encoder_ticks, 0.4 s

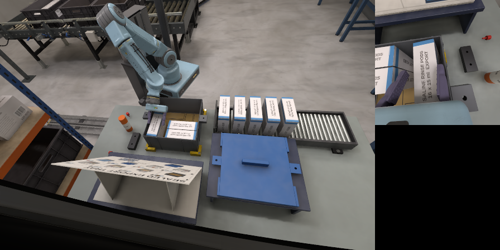R joints 106 34 57 136 -151 56 -70, 270 -449 138, 23 -77 -59, -92 -36 12, 61. Torso joints 446. Base. Camera 773 -769 813, -38 46 -80, 85 51 -12
3254,2438,2695,3598,327,2688,1252,61,446,0,0,2048

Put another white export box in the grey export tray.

3253,2391,2714,3585,397,2645,1242,61,446,0,0,2048
